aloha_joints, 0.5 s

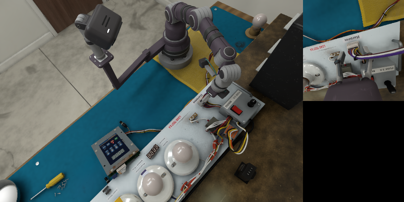R joints 21 55 -5 49 9 86 146, 289 -149 993, -20 0 -98, 0 100 0, 50. Camera 410 -449 1575, -40 24 -89, 69 72 -12
[0.372, 0.966, -0.086, 0.853, 0.159, 1.504, 2.557, 0.54]

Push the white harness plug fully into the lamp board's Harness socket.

[0.443, 0.690, -0.098, 0.978, 0.162, 1.430, 2.473, 0.54]
